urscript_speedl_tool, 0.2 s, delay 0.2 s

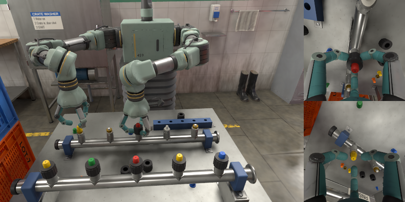R -279 417 580, 0 100 0, 98 0 21, 36, tips 0 -26 133, 22 13 133, -23 12 133. L -59 463 588, 1 100 1, 68 0 -73, 29, tips 0 24 132, 19 -12 132, -19 -10 132. Base. Camera 549, -1 49 87, 100 1 0

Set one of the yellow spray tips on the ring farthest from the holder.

speedl(in_tool([0.190, -0.079, 0.189, 0.00, 0.00, 0.00]), a=5) # right
rq_move(190) # right
set_thumb([0.000, 0.000, 0.000]) # right
set_index([0.000, 0.000, 0.000]) # right
set_middle([0.000, 0.000, 0.000]) # right
speedl(in_tool([0.002, -0.002, 0.001, -0.01, -0.01, 2.01]), a=5) # left
rq_move(230) # left
set_thumb([0.000, 0.000, 0.000]) # left
set_index([0.000, 0.000, 0.000]) # left
set_middle([0.000, 0.000, 0.000]) # left
set_base([0.000, 0.000, 0.00])
